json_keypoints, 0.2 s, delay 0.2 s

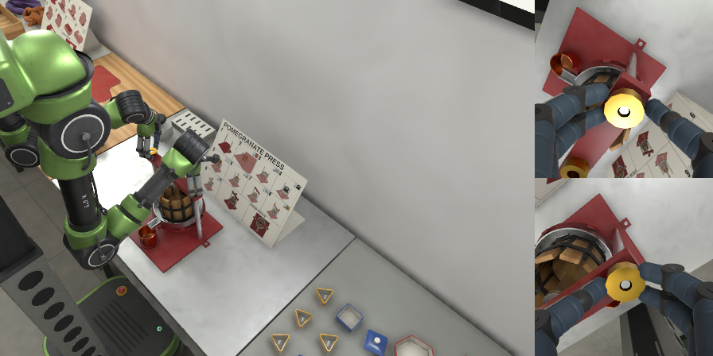R 376 -198 289, -5 -7 -100, -54 -84 9, 24, tips 0 -21 144, 12 20 145, -12 19 145. L 390 23 287, -8 -3 -100, 91 40 -9, 32, tips 0 27 146, 12 -22 147, -12 -22 146. Base. Camera -143 -861 1291, 53 39 -75, 65 -76 6
{"right": {"points": [381.9, -190.1, 408.2, 387.4, -180.1, 286.7, 363.6, -216.8, 290.5], "thumb": [0.0, -21.3, 143.8], "index": [11.5, 20.3, 145.3], "middle": [-11.5, 19.0, 145.1]}, "left": {"points": [399.8, 27.0, 407.0, 413.7, 33.1, 285.1, 366.3, 12.5, 289.8], "thumb": [0.0, 27.1, 145.7], "index": [11.5, -21.8, 146.5], "middle": [-11.5, -22.2, 146.5]}, "base": [0.0, 0.0, 0.000]}

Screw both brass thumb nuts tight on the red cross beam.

{"right": {"points": [386.2, -197.6, 409.6, 388.5, -196.0, 288.8, 362.5, -203.1, 291.3], "thumb": [0.0, 6.7, 130.8], "index": [11.5, -1.6, 137.3], "middle": [-11.5, -2.0, 137.1]}, "left": {"points": [400.1, 18.4, 407.3, 405.0, 16.5, 286.4, 375.3, 26.4, 289.2], "thumb": [0.0, 16.2, 142.9], "index": [11.5, -13.4, 144.6], "middle": [-11.5, -13.8, 144.6]}, "base": [0.0, 0.1, 0.000]}
